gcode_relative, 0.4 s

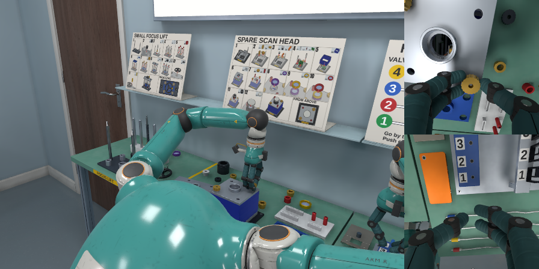R 367 -402 157, 1 0 -100, -1 -100 0, 7, tips 0 -13 146, 12 12 147, -12 12 147. L 443 23 132, 1 0 -100, 100 8 1, 18, tips 0 19 146, 12 -16 146, -12 -17 146. Base. Camera -383 -443 651, 72 61 -34, 65 -76 0

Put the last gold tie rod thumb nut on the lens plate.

T1 G91 G1 X0.0 Y0.0 Z0.0 A0.0 B0.0 C0.0 S7.4
T2 G91 G1 X0.0 Y-1.8 Z-0.8 A0.2 B0.6 C-48.5 S3.5
